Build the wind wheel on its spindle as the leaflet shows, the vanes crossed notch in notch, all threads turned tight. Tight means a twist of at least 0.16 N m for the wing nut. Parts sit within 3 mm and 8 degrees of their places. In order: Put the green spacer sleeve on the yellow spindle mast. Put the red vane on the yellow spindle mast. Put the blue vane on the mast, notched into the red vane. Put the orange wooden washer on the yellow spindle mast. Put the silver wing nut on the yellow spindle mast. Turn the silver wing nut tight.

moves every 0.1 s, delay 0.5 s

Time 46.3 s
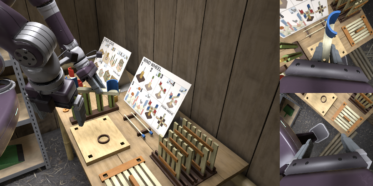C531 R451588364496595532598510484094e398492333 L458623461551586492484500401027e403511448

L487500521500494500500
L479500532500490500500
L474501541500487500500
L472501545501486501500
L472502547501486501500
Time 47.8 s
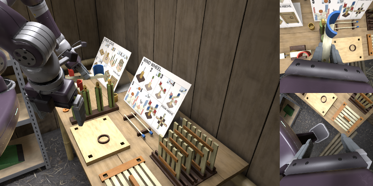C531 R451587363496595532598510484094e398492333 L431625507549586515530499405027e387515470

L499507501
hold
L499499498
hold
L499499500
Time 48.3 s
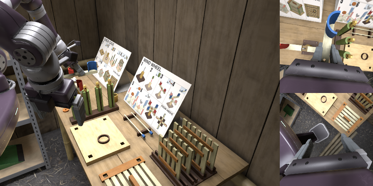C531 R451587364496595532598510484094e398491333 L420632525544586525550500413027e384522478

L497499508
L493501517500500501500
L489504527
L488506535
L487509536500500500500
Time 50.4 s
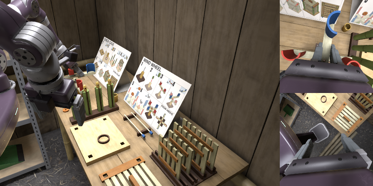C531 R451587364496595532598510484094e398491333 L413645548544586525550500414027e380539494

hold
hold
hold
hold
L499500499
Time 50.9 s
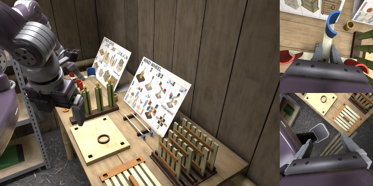C531 R451587363496595532598510484094e398492333 L413651548543586525550500414027e380544495

L499501499
L499502499
L499502498
L499503498
L499503499
L499503499
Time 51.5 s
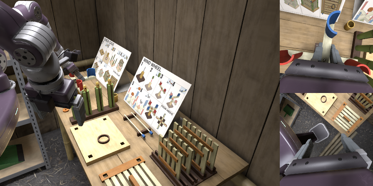C531 R451587363496595532598510484094e398492333 L413652548544586525550500414027e380545495

L499503498
L499502498
hold
hold
hold
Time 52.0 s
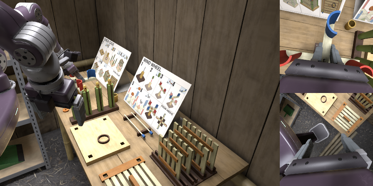C531 R451587363496595532598510484094e398492333 L413654548544586525550500414027e380546496

L499499499500500500527
hold
hold
hold
L500497498
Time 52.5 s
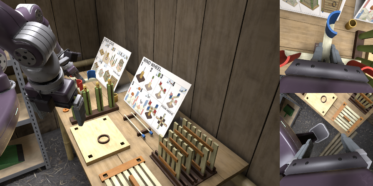C531 R451587363496595532598510484094e398492333 L413655548544586525551500414027e380547496

L500487498
L499475498
L496462495500500501500
L492455490499500501500
L483460478499500501500
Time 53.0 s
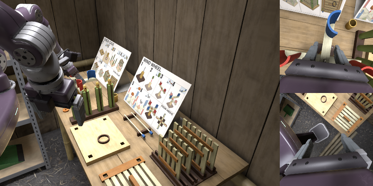C531 R451587363496595532598510484094e398492333 L413655548544586525551500414054e380547496

L474469467499500501500
L469476460498500502500
L467481457
L467485456498500502500
L467487456
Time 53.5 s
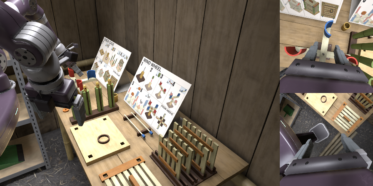C531 R451587363496595532598510484094e398492333 L409637543542587525551500414054e378530489

L468492455498501502500
L470500456498501502500
L479519466498500502500
L490538479e493524515
Re499500500 L502549493e500538524
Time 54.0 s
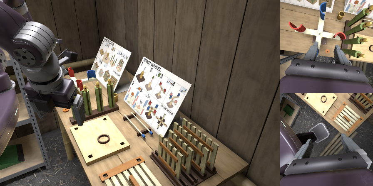C531 R451587363496595532598510484094e398492333 L392627522540588525551501414054e368515475

L509552502
L512552505
L513551505
L512547505
L510542505
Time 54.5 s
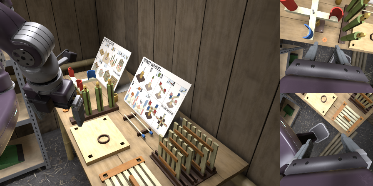C531 R450587363496595532598510484094e398492333 L383640508538590522551500414054e363522476

L507532504
L505520503
L502508501
hold
hold
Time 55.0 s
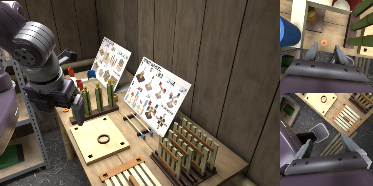C531 R451587363496595532598510484094e398492333 L390667512538590522551499414054e367547485

L500499500
L500501501
L501510503
L502519504
L503523505
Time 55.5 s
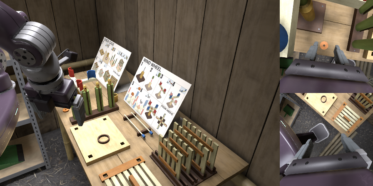C531 R451587363496595532598510484094e398492333 L391672512538590522551500414054e368553486

L503522504
L503515502
L502508501
hold
hold
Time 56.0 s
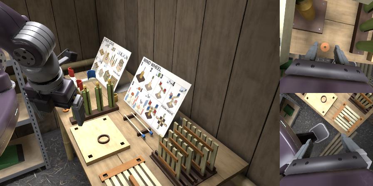C531 R451587363496595532598510484094e398492333 L392680515538590522551500414054e369560488

hold
L500499499500500500460
L500499499500500500460
L500499499500500500463
hold
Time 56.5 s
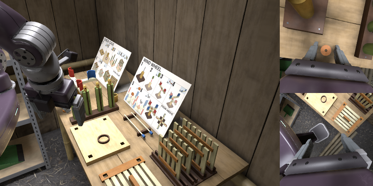C531 R451587363496595532598510484094e398492333 L393684516538590522551500414054e370565489

L498494498
L496484497
L493472495
L491462493
L489455492
L488452492
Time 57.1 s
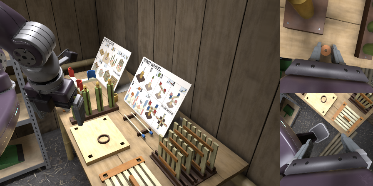C531 R451587363496595532598510484094e398492333 L393684516538590522551500414034e370564489

L488450493
L488451492
L490450494
L492450497499501500500
L499455506499502500500
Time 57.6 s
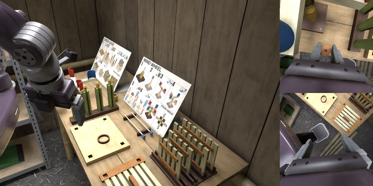C531 R451587363496595532598510484094e398492333 L388666513538590523551501414034e366544484

L510465521499504500500
L519479533499506500500
L525493540500506499500
L527502540501505499500
L526504537501504500500
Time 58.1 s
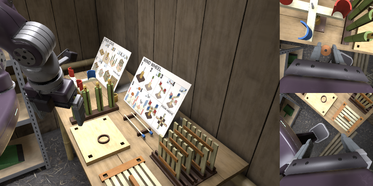C531 R451587363496595532598510484094e398492333 L383640511537590523551501414034e363521475

L521502529501503500500
L514500520501502499500
L508499512501502499500
hold
L500499500501500500500
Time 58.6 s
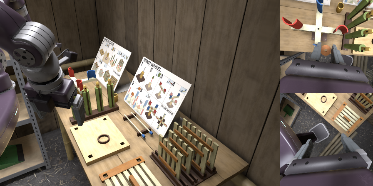C531 R451587364496595532598510484094e398492333 L395634529539590517542499409034e371523484

hold
hold
L506506505
L512513512
L514518516
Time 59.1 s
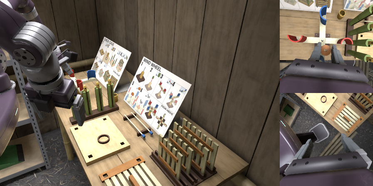C531 R451587363496595532598510484094e398492333 L400634537540590517539500408034e373526487

L513520515
L508517508
L502514502
L500511499
L499510499
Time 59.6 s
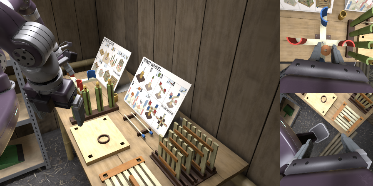C531 R451587363496595532598510484094e398492333 L403638540540590516539500408034e375532491

L499510499
L499509499
L500507499
L499506498
hold
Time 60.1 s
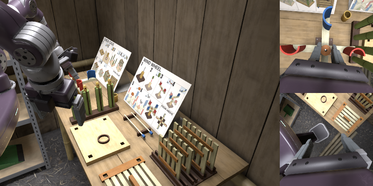C531 R451587363496595532598510484094e398492333 L406647544540590517539500408034e377539494

hold
hold
L499499498500500500511
hold
hold
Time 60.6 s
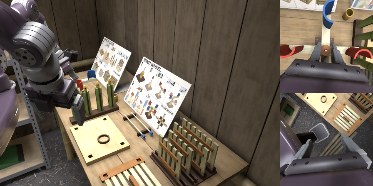C531 R451587363496595532598510484094e398492333 L406651544540590517539500408034e377542495

L500499499
L500497499
L500488499500501500500
L500477498500503500500
L500469493499508501500
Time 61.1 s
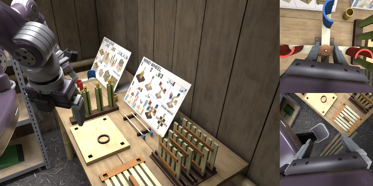C531 R451587363496595532598510484094e398492333 L406652543540590517539500408045e377542495

L500466486499513502500
L501468479499516503500
L501472474499518503500
L502475472499518503500
L502477471499518503500
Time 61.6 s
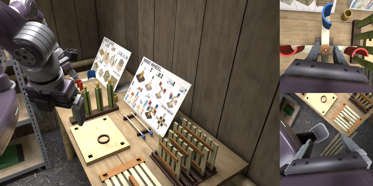C531 R451587364496595532598510484094e398492333 L406645543541590516536500407045e377536493

L502477470499518503500
L501477470499519503500
L501477470499519503500
L501478471500518503500
L501479473500517503500
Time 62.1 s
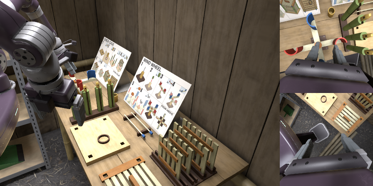C531 R451587363496595532598510484094e398492333 L407630531538592503507501400045e377523485

L501481475500515503500
L500485481500512502500
L500490487500508501500
L500495493
hold
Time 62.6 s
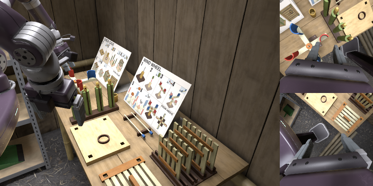C531 R451587363496595532598510484094e398492333 L408619516532594492475501403045e379512475

hold
hold
R499494499e500494500 L500494499e501494502
R499486498e500486500 L500485499e501486502
R500480498e501480500 L499479499e500480501
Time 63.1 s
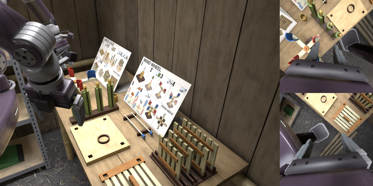C531 R451587363496595532598510484094e398492333 L408614509528595488460501408045e379509470

R500480498e501480500 L499479498e500480501
R499485499e501484500 L499484498e500485501
R499492499 L500492499
hold
hold
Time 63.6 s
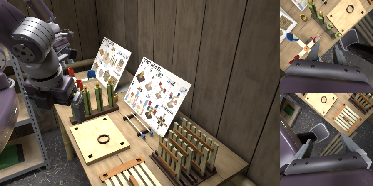C531 R451583363496595532598510484094e398487333 L408610510528595488460500408045e379503471

hold
hold
B500502499
B501507497
B502515493
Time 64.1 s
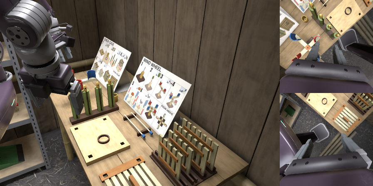C531 R451578363496595532598510484094e398483333 L408605509528595488460500408045e379500471

B504524489
B505532486
B506539483
B507546479
B508552476
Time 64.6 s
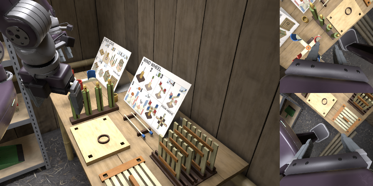C531 R450578364496595532598510483094e397483335 L409604511528595488459501409045e380500474

B509556474
B510560473
B510564472
B510566470
R500500500 B511566470
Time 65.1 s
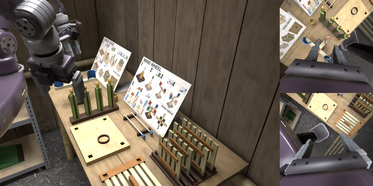C531 R449578381498595532597510476094e394483355 L418604530527595486453500412045e386500494

B511566470
B510564471
B510562472
B509558474
B509554475
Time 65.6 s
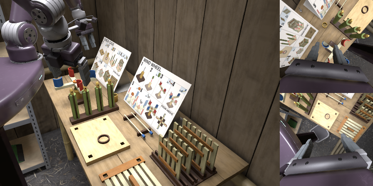C531 R448578407502595532594510466094e392483386 L434605558526595483444500417045e399500525

B508548478
B506542481
B505535484
B504528487
B503520491
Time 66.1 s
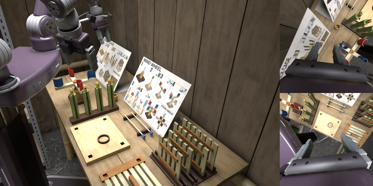C531 R451578431505595531590510457094e392483416 L452605583524595480436500423045e413499553

B502512495
hold
hold
hold
hold
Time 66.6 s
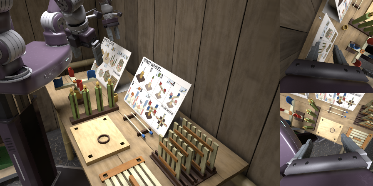C531 R454578443507595531587510452094e394483432 L463605595523595479432500427045e422499568

hold
hold
hold
hold
hold
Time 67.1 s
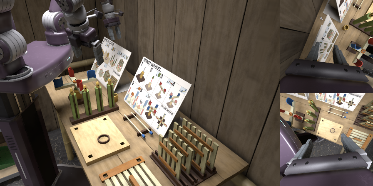C531 R454578443507595531587510452094e394483433 L463604595523595479431500427045e423499569

L502499497501504500500
L505500496501509501500
L508501493501513502500
L511501491502516502500
L512501491503518501500
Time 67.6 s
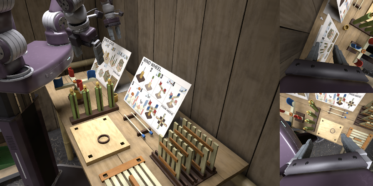C531 R454578444507595531587510452094e394483433 L463605596523595479431500427045e423499569

L511501491502519501500
L511501491502519501500
L512501492503518501500
L512501492503518501500
L511501491503518501500
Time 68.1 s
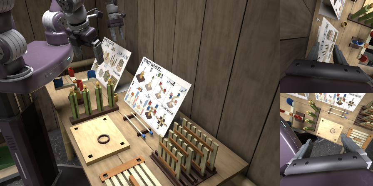C531 R454578444507595531587510452094e394483433 L468606593515596478416500446045e428501568

L511501491503518500500
L512501492503519500500
L512501492502519500500
L512501492502518500500
L512500492503518499500
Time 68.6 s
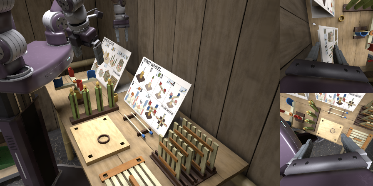C531 R454578444507595531587510452094e394483433 L475607589504598479402500478045e435504566

L512501492503518499500
L512501492503518499500
L512501492503519499500
L513500492503519498500
L513501492503518498500
